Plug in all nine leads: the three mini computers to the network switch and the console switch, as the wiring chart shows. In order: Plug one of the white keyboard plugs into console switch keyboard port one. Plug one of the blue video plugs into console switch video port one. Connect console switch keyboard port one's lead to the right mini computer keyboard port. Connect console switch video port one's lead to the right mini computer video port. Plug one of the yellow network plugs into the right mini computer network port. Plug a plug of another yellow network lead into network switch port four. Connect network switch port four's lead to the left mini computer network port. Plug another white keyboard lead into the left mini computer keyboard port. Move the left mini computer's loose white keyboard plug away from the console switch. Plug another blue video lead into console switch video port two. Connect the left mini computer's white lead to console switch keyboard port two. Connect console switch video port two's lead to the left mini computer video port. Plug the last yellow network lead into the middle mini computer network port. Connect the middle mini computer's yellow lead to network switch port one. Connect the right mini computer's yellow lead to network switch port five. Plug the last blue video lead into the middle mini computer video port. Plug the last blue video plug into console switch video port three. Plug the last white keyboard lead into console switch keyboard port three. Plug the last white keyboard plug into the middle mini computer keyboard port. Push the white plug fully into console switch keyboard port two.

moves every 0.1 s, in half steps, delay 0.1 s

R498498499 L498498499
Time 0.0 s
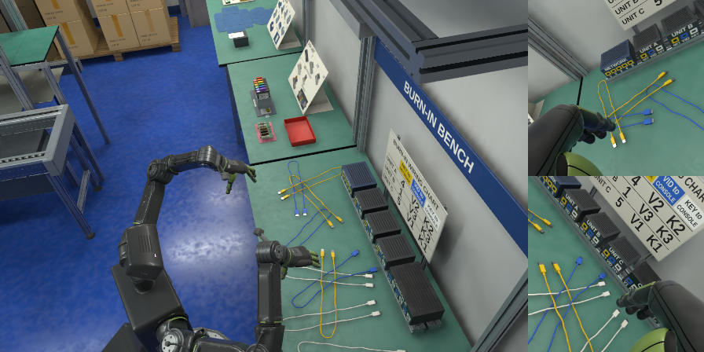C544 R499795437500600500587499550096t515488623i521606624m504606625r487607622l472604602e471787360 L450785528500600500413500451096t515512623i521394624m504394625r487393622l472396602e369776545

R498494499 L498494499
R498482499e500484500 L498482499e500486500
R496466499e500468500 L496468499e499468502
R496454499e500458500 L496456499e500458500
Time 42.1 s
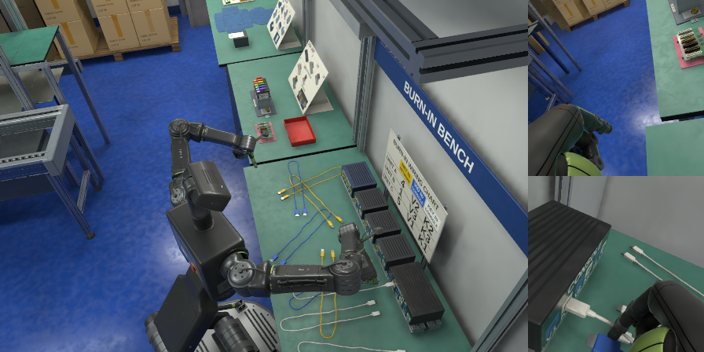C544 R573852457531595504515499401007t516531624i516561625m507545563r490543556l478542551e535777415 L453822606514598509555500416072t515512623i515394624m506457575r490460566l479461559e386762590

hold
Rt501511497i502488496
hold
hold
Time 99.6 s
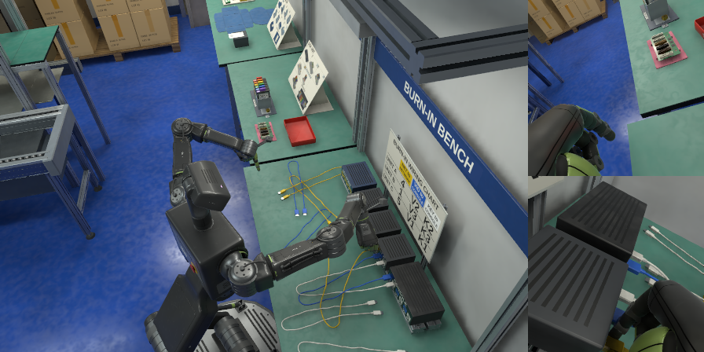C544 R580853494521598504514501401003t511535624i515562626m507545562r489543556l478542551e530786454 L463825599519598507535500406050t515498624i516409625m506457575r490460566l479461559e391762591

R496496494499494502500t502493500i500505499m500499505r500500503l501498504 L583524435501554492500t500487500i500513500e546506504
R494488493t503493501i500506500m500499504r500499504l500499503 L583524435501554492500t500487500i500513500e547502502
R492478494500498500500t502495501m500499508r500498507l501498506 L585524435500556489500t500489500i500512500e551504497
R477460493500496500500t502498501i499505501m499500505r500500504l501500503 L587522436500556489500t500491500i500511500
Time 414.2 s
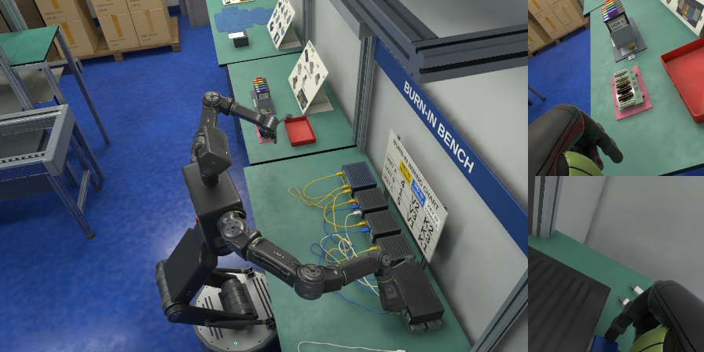C544 R590852425522597503515499401007t515530625i517558625m507545563r490543556l478542551e508784417 L483830648516598506536500407009t515470624i515436625m506457574r490459566l479461560e415768648

hold
Rt505528489
Rt506532487i506470484
R500496502500502498500t506534485i507467482
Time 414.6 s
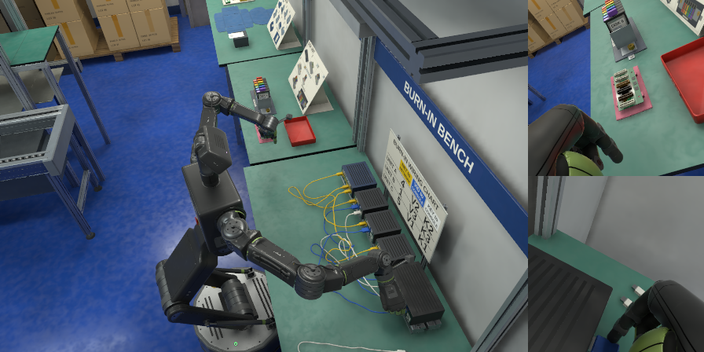C544 R590852425522597503516499401007t515530625i516558625m507545563r490543556l478542551e508784417 L483830648516598506536500407009t515470624i515436625m506457574r490459566l479461560e415768648

Rt506535485
R504498503500502498500
R505498505500504498500
R507498506500504498500
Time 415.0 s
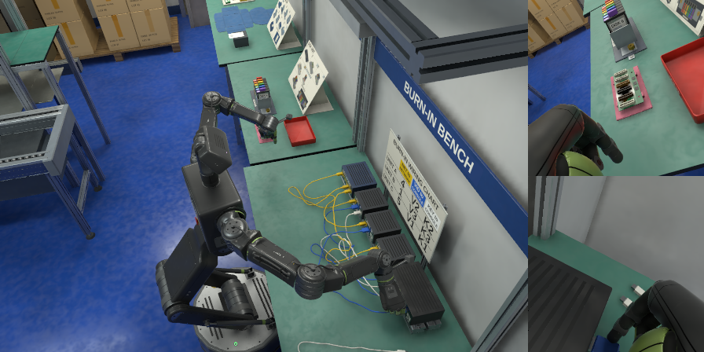C544 R590852425523597503514499401006t514530625i516558625m507545563r490543556l478542551e509784418 L483830648516598506536500407009t515470624i515436625m506457574r490459566l479461560e415768648

R507498506500504498500
R509498506
R509498506501502496500
Rt509534485
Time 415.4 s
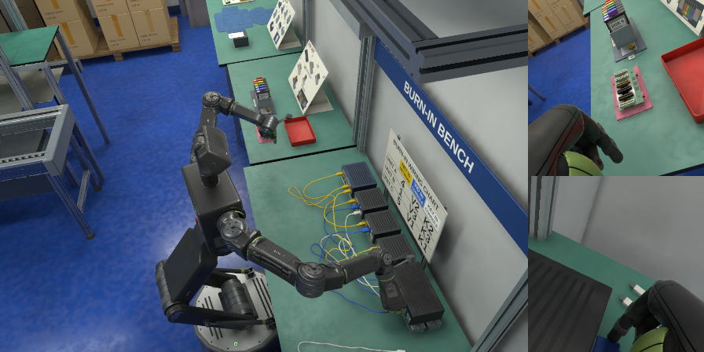C544 R590852426523597502511499401006t513531624i516559625m507545563r490543556l478542551e510784419 L483830648516598506536500407009t515470624i515436625m506457574r490459566l479461560e415768648

R507498506500500498500
hold
R507498504
hold
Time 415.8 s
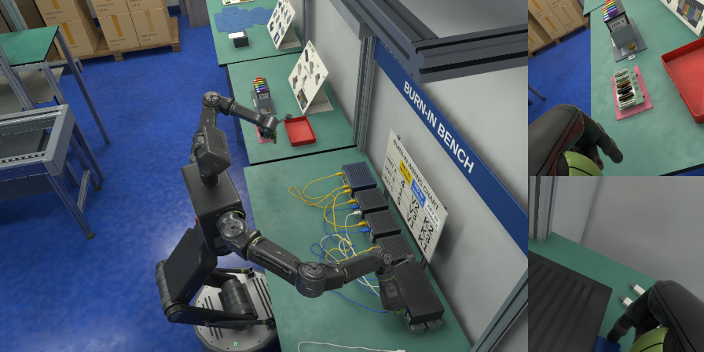C544 R590852426524597502510499401006t513531624i516559625m507545563r490543556l478542551e510784419 L483830648516598506536500407009t515470624i515436625m506457574r490459566l479461560e415768648

R509498506500502498500
R513498507
R515498507501504496500
R515500507
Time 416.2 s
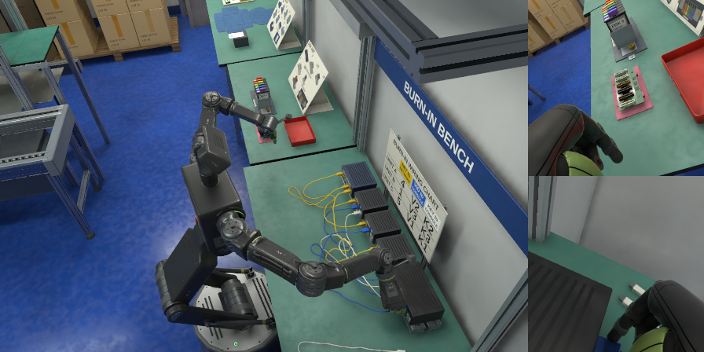C544 R591852426524597501509499400006t513531624i516559625m507545563r490543556l478542551e511784420 L482830648516598506536500407009t515470624i515436625m506457574r490459566l479461560e415768648

R515500507501502496500t511534485
R517500507501502496500
hold
Rt507535484
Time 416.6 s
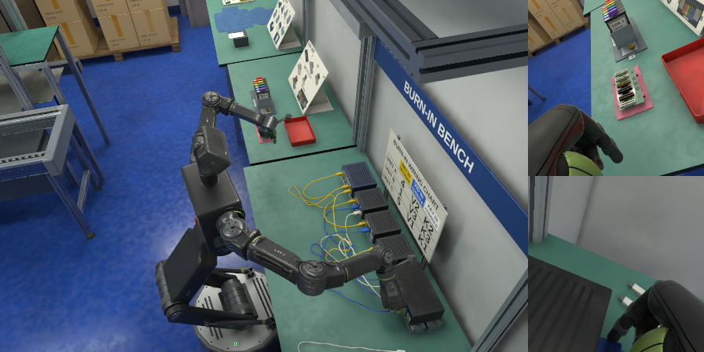C544 R591851426525597500506499400006t512531624i516559625m507545563r490543556l478542551e511784420 L482830648517598506536500407009t515470624i515436625m506457574r490459566l479461560e415768648

hold
hold
hold
Rt512532486
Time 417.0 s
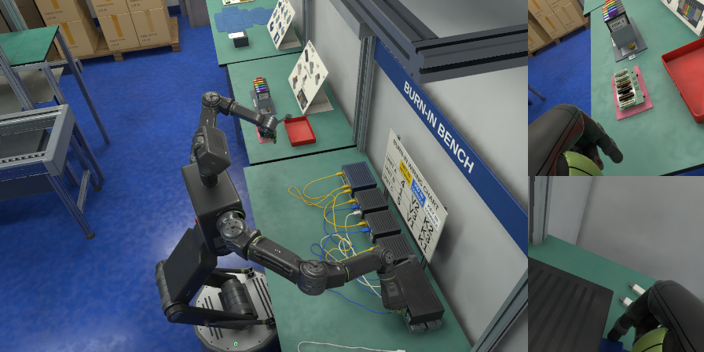C544 R592851426526597500506499400004t508533623i515560626m507545563r490543556l478542551e511784421 L483830648516598506536500407009t515470624i515436625m506457574r490459566l479461560e415768648

hold
Rt514533485i508464480
R507500514501500496500
R507500516501502494500t514534484i508463479e505496507
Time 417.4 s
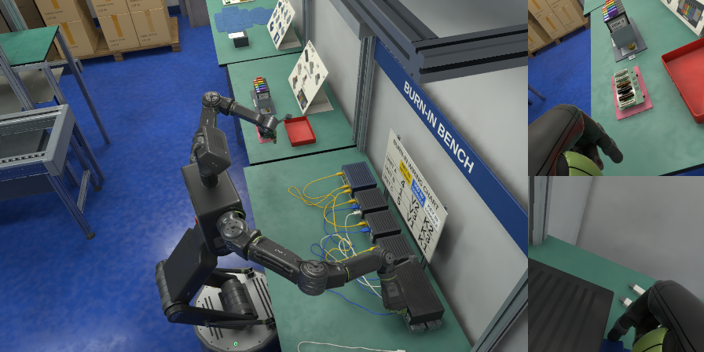C544 R592852426526596500505499400004t507534623i515560626m507545563r490543556l478542551e511784421 L483830648516598506536500407009t515470624i515436625m506457574r490459566l479461560e415768648

R509500516503502495500e508494510
hold
R511500515501500496500
R511500515t514532485
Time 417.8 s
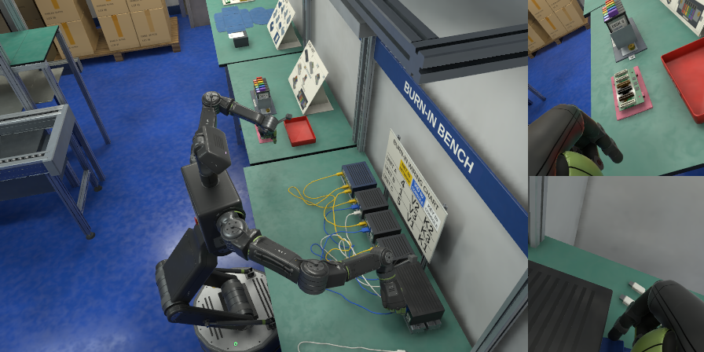C544 R592852426528596500502499400004t508534623i515561626m507545563r490543556l478542551e512783421 L483829648517598506536500407009t515470624i515436625m506457574r490459566l479461560e415768648

hold
hold
R507500514t511523492i506472488
R504500513t503507499i501491498
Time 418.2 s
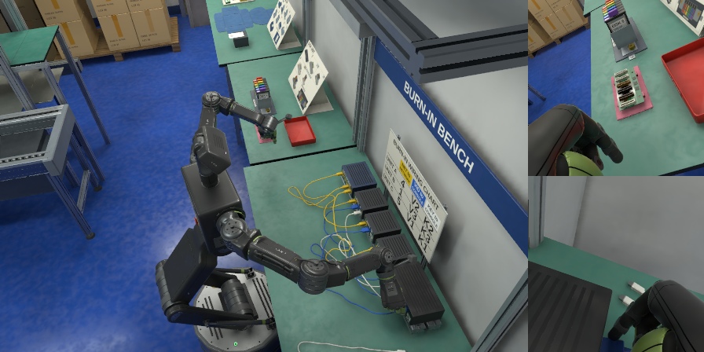C544 R592852426529596499502499400004t508534623i515562626m507545563r490543556l478542551e512783421 L483830648516598506536500407009t515470624i515436625m506457574r490459566l479461560e415768648

R500500510t500499500i500501500
R498498510502498498500t499497500i500503500
R497498505t500495500i500504499m500500501
Rt504493501i500504499m500500502r500499502l500499501
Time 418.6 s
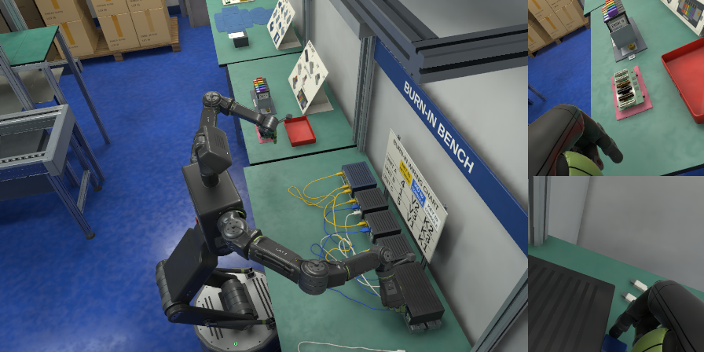C544 R592852428529596501503500400009t508531623i515567626m507545563r490543556l478542551e511783421 L483830649516599506537500407009t515470624i515436625m506457574r490459566l479461560e415768648

R493498496500496500500t505494501i500502499m500499507r500498506l501498505
R493498494500492500500t507494501r500498504l500498504
R491500492502488502500t506495501i500499500r500498506l501498506
R490500490501484504500t505496501m499500502r500499505
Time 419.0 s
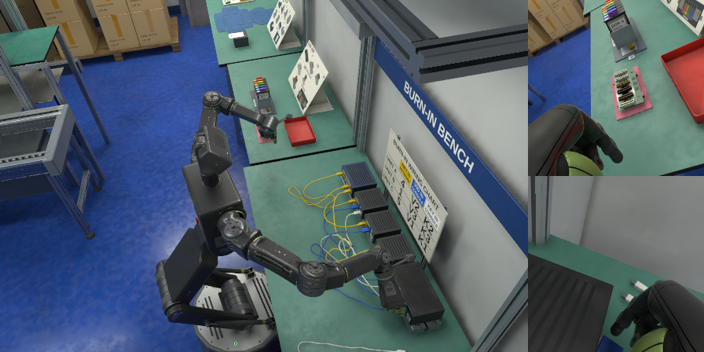C544 R591852427528596503509500400015t515526624i515569625m507544569r490541561l478539556e509783418 L483830648516598506536500407009t515470624i515436625m506457574r490459566l479461560e415768648

R491500492500484502500t502498501m499500502r500499505l501500504
R493498494500490502500t499501500r500500502l500500502
Rt498502500m500500502r500500501
R498498500500498500500m500500502
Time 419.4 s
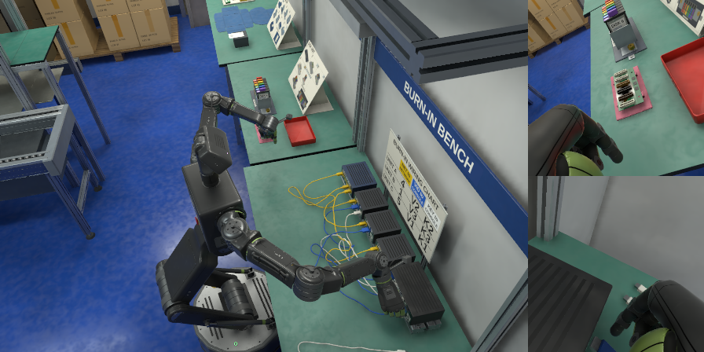C544 R589852425526596505516500401016t516525625i515568626m506543571r490540565l479539559e507783415 L483830648516598506536500407009t515470624i515436625m506457574r490459566l479461560e415768648

R498498500m500500502
Rm500500502
hold
Rt499505500i500494500
hold
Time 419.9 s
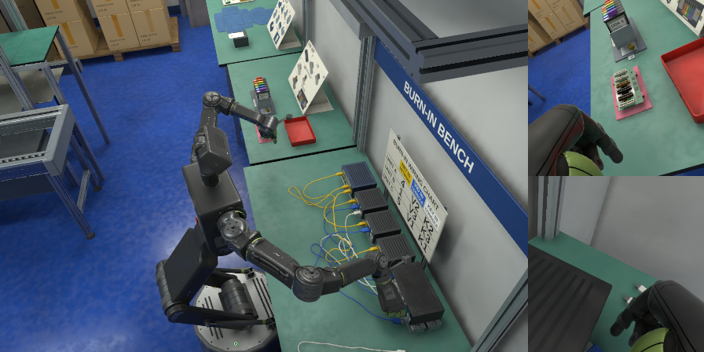C544 R589853425527596505517500401015t515526625i515568626m506543573r490540566l478539559e507783415 L483830648516598506536500407009t515470624i515436625m506457574r490459566l479461560e415768648

Rt500505500i501494500
Rt500505500i501494500
Rt500505500i500494500
Rt500505500i500494500
